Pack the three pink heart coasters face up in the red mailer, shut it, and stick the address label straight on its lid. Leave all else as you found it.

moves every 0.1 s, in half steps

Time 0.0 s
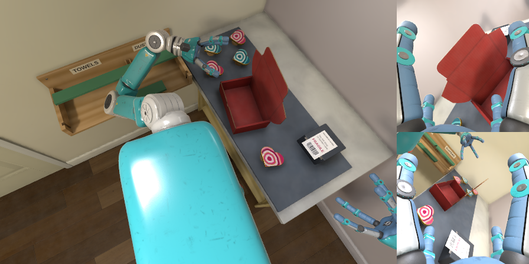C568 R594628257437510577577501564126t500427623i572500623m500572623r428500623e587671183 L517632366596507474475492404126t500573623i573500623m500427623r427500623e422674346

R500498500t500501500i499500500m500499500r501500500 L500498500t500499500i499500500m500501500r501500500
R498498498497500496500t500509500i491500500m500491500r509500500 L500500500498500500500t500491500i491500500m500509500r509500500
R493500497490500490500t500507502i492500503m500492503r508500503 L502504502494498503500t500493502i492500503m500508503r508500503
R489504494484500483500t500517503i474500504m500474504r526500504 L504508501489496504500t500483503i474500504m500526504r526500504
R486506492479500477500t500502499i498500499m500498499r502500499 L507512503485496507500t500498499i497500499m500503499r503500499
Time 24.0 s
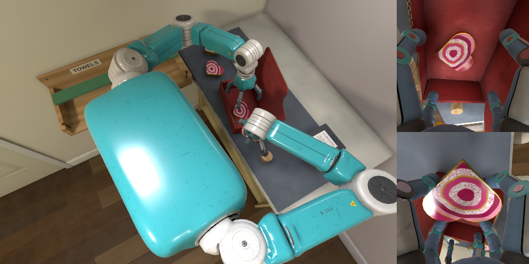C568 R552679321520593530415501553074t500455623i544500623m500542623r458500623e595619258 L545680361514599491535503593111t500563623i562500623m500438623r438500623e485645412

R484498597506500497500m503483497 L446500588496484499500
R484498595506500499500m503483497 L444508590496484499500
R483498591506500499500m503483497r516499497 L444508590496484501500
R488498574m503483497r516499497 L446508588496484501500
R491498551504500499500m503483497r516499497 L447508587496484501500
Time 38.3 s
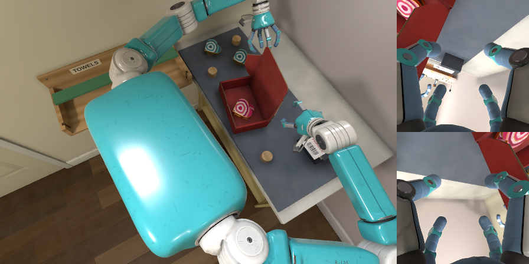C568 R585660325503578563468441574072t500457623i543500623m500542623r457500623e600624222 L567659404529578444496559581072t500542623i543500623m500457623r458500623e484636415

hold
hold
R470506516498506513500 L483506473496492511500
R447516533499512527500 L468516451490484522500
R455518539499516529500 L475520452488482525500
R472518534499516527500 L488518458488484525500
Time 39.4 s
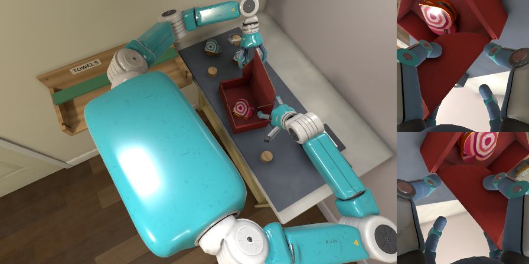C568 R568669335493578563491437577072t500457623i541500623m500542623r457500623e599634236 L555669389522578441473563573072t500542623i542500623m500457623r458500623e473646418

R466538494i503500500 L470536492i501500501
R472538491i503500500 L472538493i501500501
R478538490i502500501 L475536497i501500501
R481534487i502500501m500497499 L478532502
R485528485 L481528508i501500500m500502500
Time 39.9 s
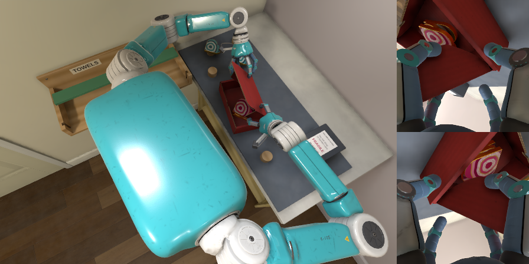C568 R560681333493577563492437577077t500457623i543500623m500547623r457500623e598642236 L547680387522578441473563573074t500542623i543500624m500455623r458500623e465651419

R490520481m500494499 L484520513m500504500
R496514478 L485512517
R497506484m500492500 Lm500506500
Rm500491500 L494500503m500507500
Ri499500500m500490500 L498498500
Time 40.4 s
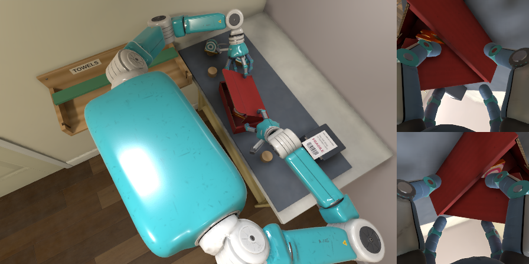C568 R559684329493577563492437577077t500457623i544500624m500547623r457500623e597645232 L545683390522578441473563573074t500542623i543500624m500454623r458500623e462652419

Li500500499m500507500
R502498498500498498500m500489499 L498494500m500507500
R506498499500486490500 L494472501501506496500m500507499
R511498502503476481500m500489499 L489446504502514489500m500507499
R511498502504470477500m500489499 L485418505501522485500m500501500
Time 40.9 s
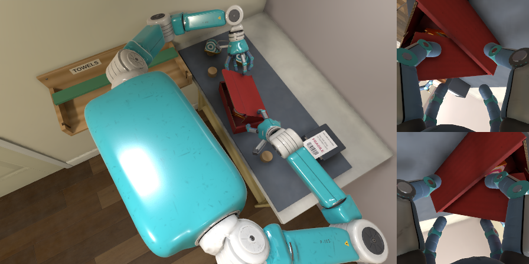C568 R560684329492577563480437575074t500457623i543500624m500544623r457500623e598642232 L544678391522577440479563575067t500542623i543500623m500461623r458500623e461650420

R511498502503468475500m500489499 L478404500503528483500m500497500
R511498504503468475500 L469410486504532479500m500496500
R511496504503468475500m500489499 L460426471502532479500
R509496504503468475500 L453444454502532479500
R509494506503468475500 L448458443502530479500e476504503
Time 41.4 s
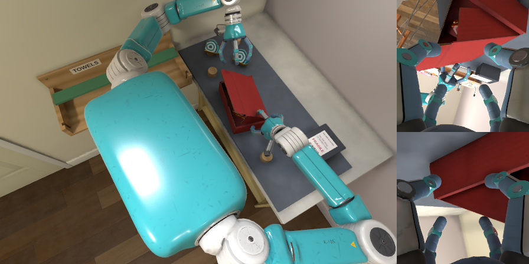C568 R563683331491576564450441563072t500457623i543500624m500542623r457500623e599636232 L536658387519576437509562578070t500542623i543500623m500458623r458500623e458642423

R507494507503468475500 L445464437503530481500e478510500
R508494509503468475500 L446470433503530481500
R508494509503468475500m500495499 L456482421503530481500
R508494509503468475500m500496500 L469496414501524485500
R508492509503468475500m500497500 L489510423500514492500
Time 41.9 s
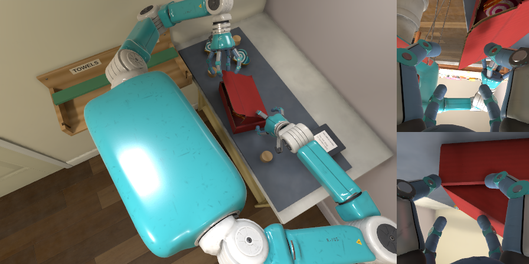C568 R566682334488576564420455539068t500457623i543500624m500538622r457500623e600630234 L522651366514575435543555572071t500542623i543500623m500458623r458500623e455645422

R510492510504470477500m500498500 L505518442
R521490514503476481500m500500501 L508512468
R532488520503482485500m500502500
R546486530503482485500m500504500
R555484540504478481500m500505500e498476531
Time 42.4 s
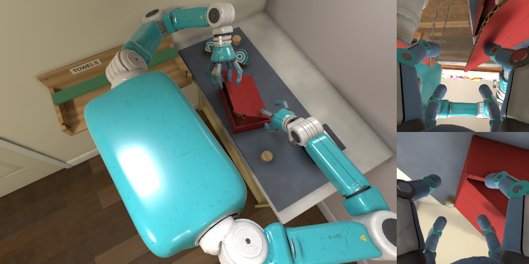C568 R573680339487576563407468519068t500457623i543500624m500538623r457500623e600625237 L523654358514574435545554571071t500542623i543500623m500458623r458500623e459647421

R540490558504476481500
R516498574503476481500 Lt500501500
R491504583503478483500
R473510583503480485500m500501500 L498498498
R466512580504484487500
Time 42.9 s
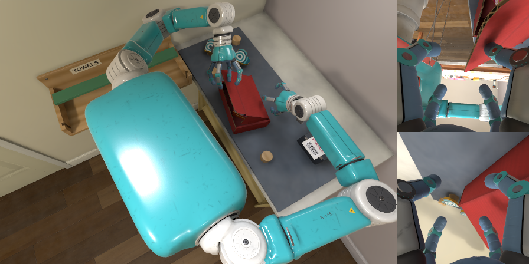C568 R577680356485577562402482499072t500457623i543500624m500542623r457500623e596625256 L523654358514574435545554571071t500543623i543500623m500458623r458500623e459648421

R465510572504486487500e469508573 L499496496
R465510550e474502556 L510484486
R468508526 L517468472
R481504510500500500500 L510464457
R492500502 L496470448
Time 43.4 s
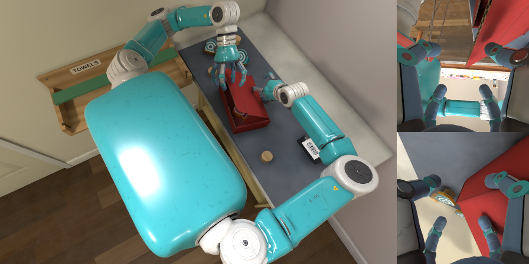C568 R569684371485577562401489490070t500457623i543500624m500540623r457500623e591627268 L525649352514574434545554571072t500543623i543500623m500458623r458500623e465645421

L485472444502500500500
Rm500504501 L483474444
Ri499500499m500505501 L484490448
L483506456
Rm500506501 L487506476
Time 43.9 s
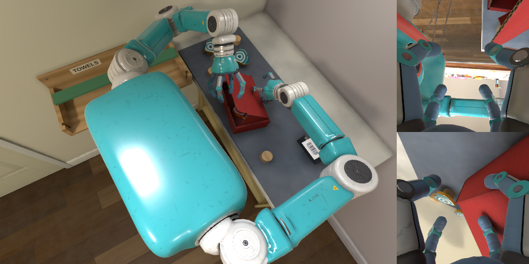C568 R568683371485577562401489490070t500457623i543500623m500540623r457500623e591627268 L521646338513575435545554571072t500543623i543500623m500458623r458500623e473642419

L494502491
hold
Rm500507500
Rm500507500 L498500500
R493504497 L500514500
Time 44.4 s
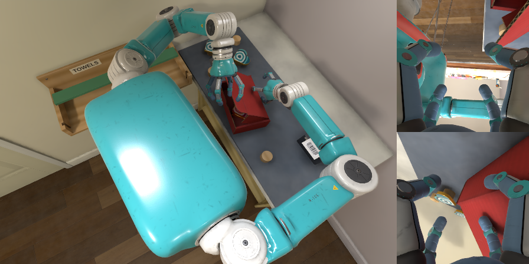C568 R568684371485577562401489490073t500457623i542500623m500543623r457500623e590627268 L521647337513575435545554571072t500543623i543500623m500458623r458500623e473643419

R493506497500498498500m500505500 L502528502
Rm500505501 L504528501
L509522502
L509518502t500502500
L506518501
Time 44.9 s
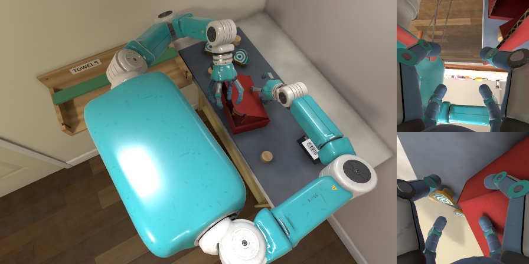C568 R568684371485577563401489489072t500457623i542500623m500542623r457500623e590627269 L522653338513575435545554571064t500536622i543500623m500458623r458500623e471647418

L502522500t500509501
Rm500507501 L500530498t500512502
L498538498t500515502e481534496
R496502499500500500500i502500501 L496544501t500518502
R496502499 L498548502t500521502
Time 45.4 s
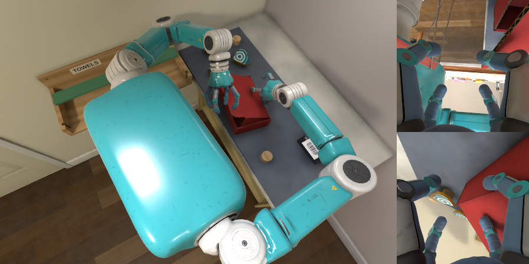C568 R568684371486577563401490489074t500457623i540500623m500544624r457500623e590627268 L520661337513575435545554571060t500531621i543500623m500458623r458500623e467652417

L503548504t500523502
Ri504500500m500503500 L509544506t500526502
Ri505500500m500499500 L518542507t500528501
Ri506500500 L520534508t500529500
Rm500498500 L516524511499502496500t500525499
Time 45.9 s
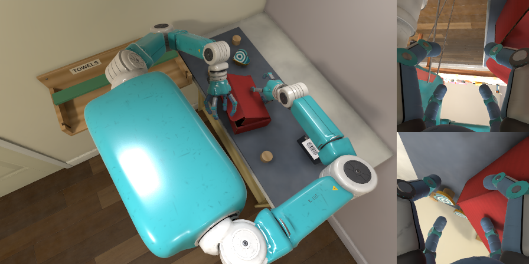C568 R568684371485576563401490488076t500457623i541500623m500546623r457500623e590627268 L520672336513574434545555571071t500543623i543500623m500458623r458500623e463659416

Ri505500500m500498500 L518514521502508489500
Rm500498500 L522510528503516485500t500510498
Rm500498500 L528510527504520481500t500504499
L524508520504520481500t500501499
Rm500499500 L497500507504512487500t500497500
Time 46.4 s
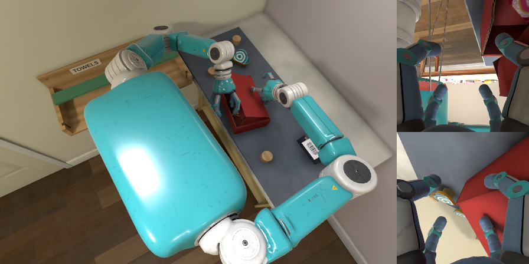C568 R568684371485576563401490489073t500457623i543500623m500543623r457500623e590627268 L525676342514574434560547565085t500557623i543500623m500458623r458500623e462660415

L466490494501506496500t500494500
L447472490500510500500t500493500
Rm500500501 L443454491500516500500t500493500
L454446493500516498500t500493500
L468448494501512496500t500494500
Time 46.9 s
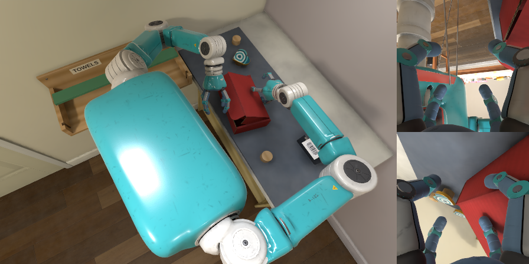C568 R568684371485576563401489489072t500457623i543500623m500542623r457500623e590627268 L514668340509574433568544559075t500547623i543500623m500458623r458500623e458656418

Rm500501501 L483468497501506496500
Ri504500499 L494488499
hold
Rm500502500
Ri503500500 L500494498
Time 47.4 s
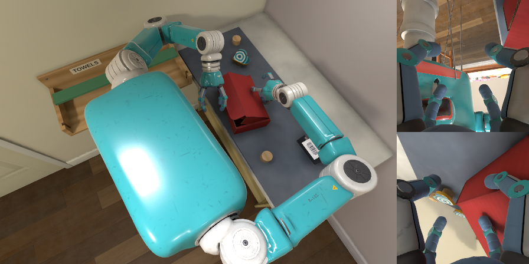C568 R568684371485576563401489489071t500457623i543500623m500541623r457500623e590627268 L512664340508574434570543557072t500543623i543500623m500458623r458500623e458654419

Rm500503500 L508480498500500492500
L522466498501500485500
L550476496503500483500
L577492496505502483500
Rm500504500 L584504504505508485500
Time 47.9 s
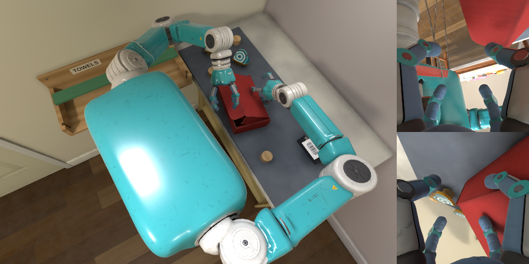C568 R568684371485576563401489489071t500457623i543500623m500541623r457500623e590627269 L523660339517574435575533557072t500543623i543500623m500458623r458500623e466652418

L574514512504512487500
L538530509502510489500
Rm500504501 L511546502504506489500
L517550503505506485500
Ri502500501 L532548508507506482500
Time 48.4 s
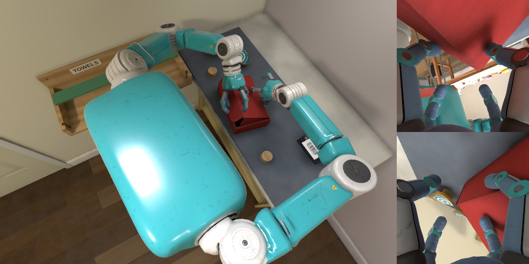C568 R568684371485577563401490489074t500457623i543500623m500544624r457500623e590627269 L535671342521574436584520551071t500543623i544500623m500458623r458500623e470657414

L522540506507506482500
Rm500501500 L498530500505506485500t500500501i499500501
Rm500498499 L487524496504506489500
L484520493503506495500
L480512494499500504500e485516497
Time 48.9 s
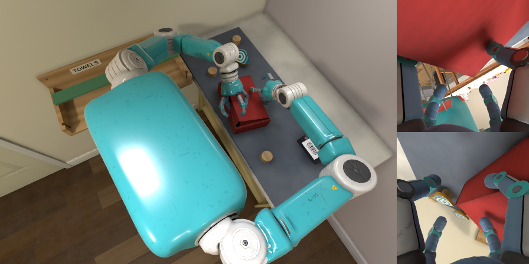C568 R568685371485577562401490489073t500457623i543500624m500543623r457500623e590627269 L535677341526574438588509547074t500545624i545500624m500458623r458500623e466661413

Ri502500499m500499500 L477506494496494511500i497500500
Lt500496499i496500499m500504500r504500500
L489502498t500491499i491500499m500511499r511500499
Lt500486498i485500497m500517497r517500497
Lt500498500i503500500m500496500r496500500
